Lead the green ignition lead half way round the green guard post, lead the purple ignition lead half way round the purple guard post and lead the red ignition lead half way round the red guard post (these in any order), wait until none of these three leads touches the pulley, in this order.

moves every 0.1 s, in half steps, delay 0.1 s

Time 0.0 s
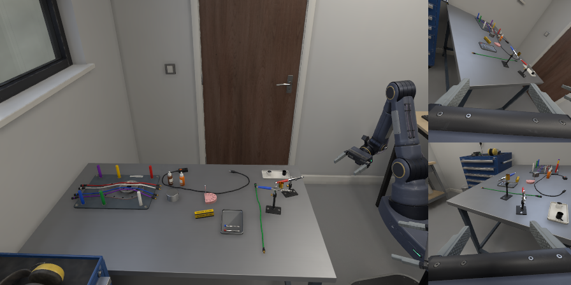C530 R655710550417533456453499588110e701614557 L645692420426529561548459578110e728607385

hold
R502494500 L502494500e500496500
R502482500e500484500 L502482500e500484500
R500466500e500468500 L500466498e500468500
R500454498e501456496 L500454498e506458501
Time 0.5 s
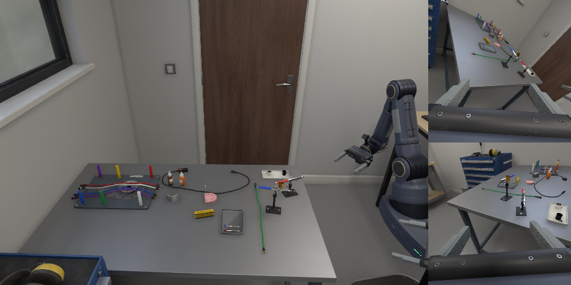C530 R655706550417533456453499588110e701611557 L645688420426529561548459578110e728604385

R500444498e502448486 L500444498e517454505
R502448498e502452490 L502448498e511456504
R502454498e500456498 L502454500e502456500
R500456500e500458502 L502458500e498456500
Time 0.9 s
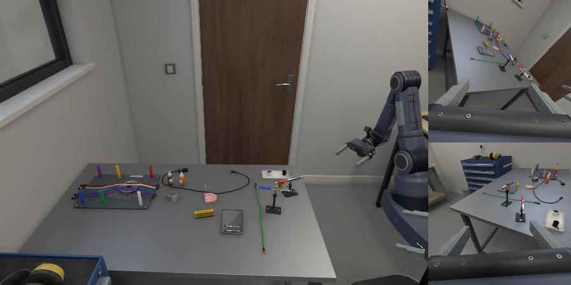C530 R655695550417533456453499588110e701601555 L645678420426529561547459578110e730595386

R500456500e500458502 L500458500e496456499
R502458500e500458502 L502456500e498456500
R502462500e499462506 L502462500e494458499
R500470500e497468516 L502472500e481460495
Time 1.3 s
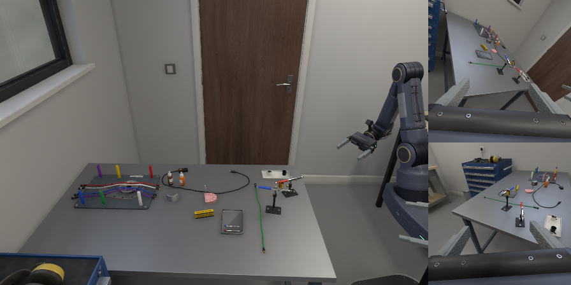C530 R655687550417533456453499588110e701594555 L645670420426529561548459578110e730588386

L500486500e483476495
hold
hold
hold
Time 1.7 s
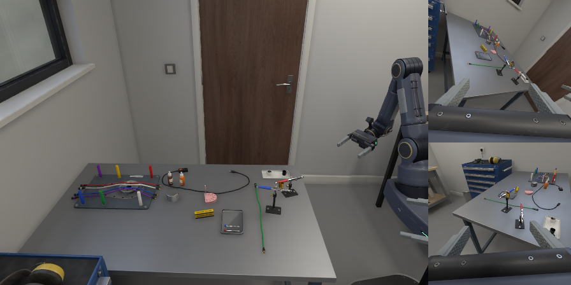C530 R655685550417533456453499588110e701590557 L645668421426529561547459578110e727583385

R502498498
hold
B499495500
B498485500
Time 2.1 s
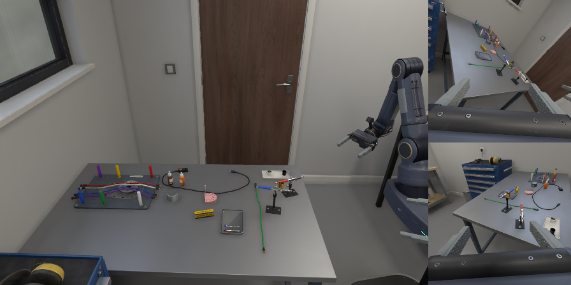C530 R655685550417533456453499588110e701590558 L645668421426529561548459578110e727583386

L502498502 B497474500
B497464499
B496455499
B494446499
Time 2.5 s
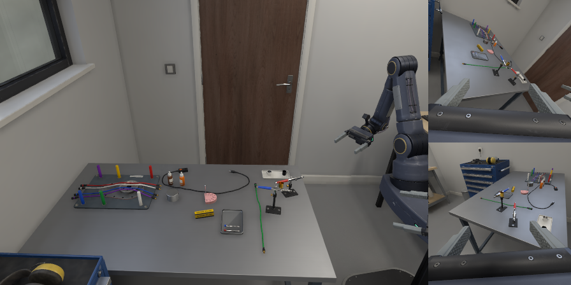C530 R654685562417533456453499588110e700590567 L644667432426529561548459578110e727583395

B493440499
B493435499
B493433499
B493431499
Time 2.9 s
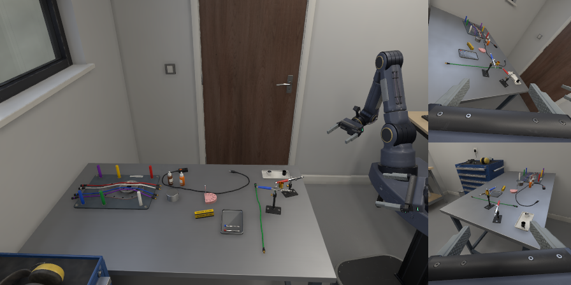C530 R653685588417533456453499588110e699590591 L642667458426529561548459578110e725583419

B493430499
B493432500
B493436500
B494442499
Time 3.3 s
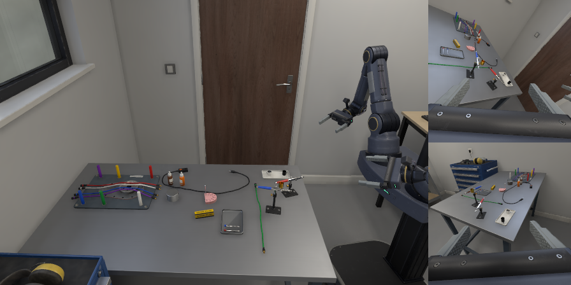C530 R651685618417533456453499588110e697590621 L640667488426529561548459578110e723583449

B495449499
B496457499
B496466499
B497477500
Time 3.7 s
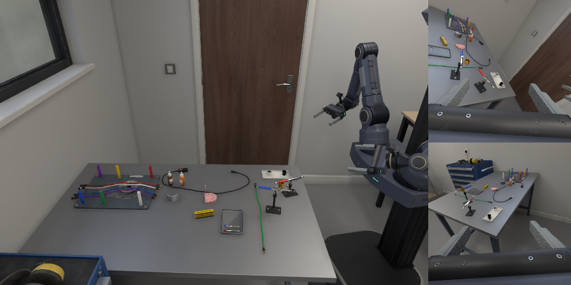C530 R650685640416533456453499588110e696590646 L639667510427530561548459577110e721583474

B499487500
B500494501
B499496503
B498492508
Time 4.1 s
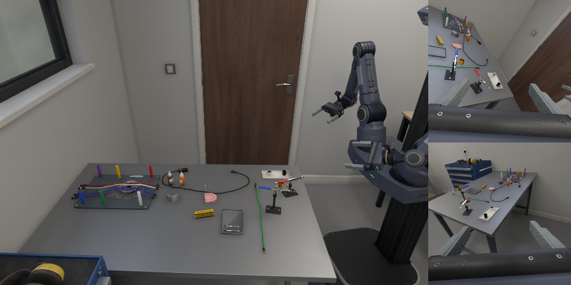C530 R650685643417533456453499588110e696589649 L638667513426529561548459577110e721583477

B498485513
B497480517
B496475520
B495471524
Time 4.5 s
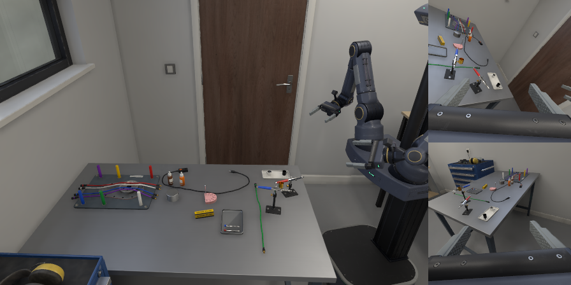C530 R646685647419533452449499586110e691590656 L641667517424529558544459580110e725583486

B495466529
B495461533
B494457536
B493452540
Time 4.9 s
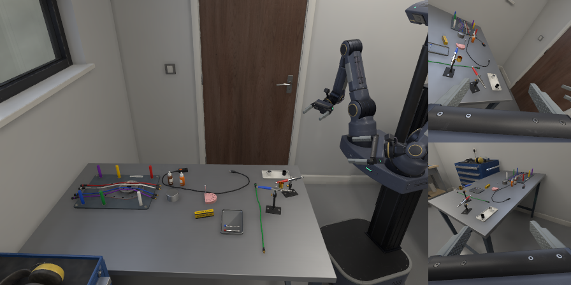C530 R637685655423533445441499581110e682590669 L645667525419529550537459583110e731583502

B493448543
B493443547
B493441549
B492437553
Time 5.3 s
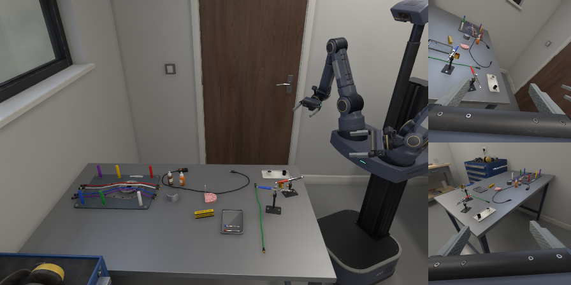C530 R626685665430533437432499574110e671590681 L648667536413529541527459587110e736583519

B492435555
B492433556
B491429559
B491428560
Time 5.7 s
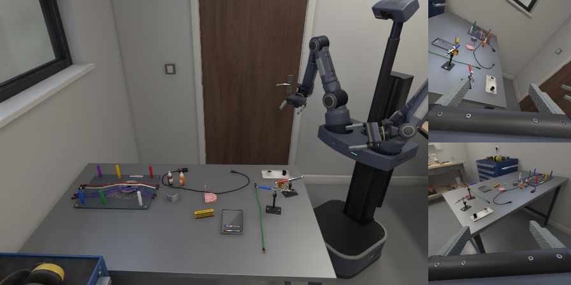C530 R608685675441533426421499562110e650590698 L651667552408529526512459590110e740583549

B491427561
B491423564
B491422565
B492422565
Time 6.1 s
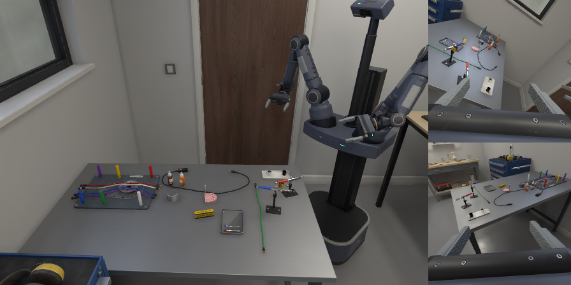C530 R587685683456533417412499547110e625590713 L651667570405529509496459591110e740583582

B492422565
B491423564
B491423565
B491425563
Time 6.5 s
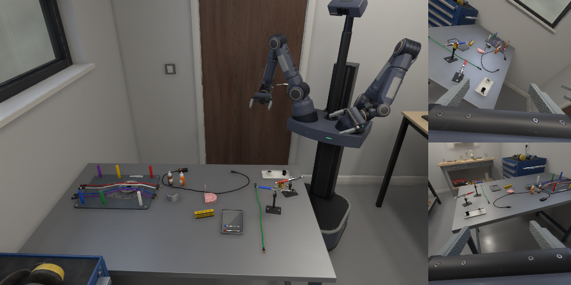C530 R560685687474533409404499527110e587590725 L647667590405529489477459588110e729583625

B491425563
B491426561
B492429559
B492430559
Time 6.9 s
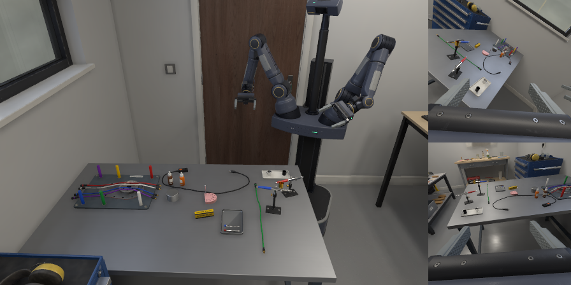C530 R537685686491533406400499509110e557590729 L640667606409529472461459583110e715583656

B492434555
B492435554
B492438552
B493441549
